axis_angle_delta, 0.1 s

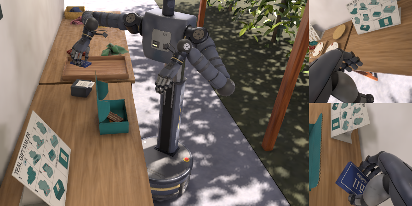R 434 -334 350, 2 -12 -99, 99 12 0, 52, tips 16 12 124, 21 80 126, 4 79 126, -12 76 121, -27 75 109. L 451 212 365, 0 0 -100, -97 26 0, 68, tips 15 -5 125, 21 -88 126, 4 -88 126, -13 -89 122, -27 -90 108. Base. Camera 1582 772 1062, -75 -40 -53, -50 86 5

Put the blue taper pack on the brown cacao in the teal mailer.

right position: 0.4 6.2 0.6; rotation: -0.01 0.07 -1.00 7.0; gripper: 3.7; thumb: -0.1 2.4 -0.4; index: -0.1 -1.3 -0.2; middle: 0.0 -1.0 -0.2; ring: -0.1 -0.2 0.1
left position: 0.1 0.0 0.0; rotation: -0.62 0.78 -0.07 0.1; gripper: 6.8; thumb: 0.0 0.0 0.0; index: 0.0 0.0 0.0; middle: 0.0 0.0 0.0; ring: 0.0 0.0 0.0; little: 0.0 0.0 0.0
base: 0.0 0.0 0.0
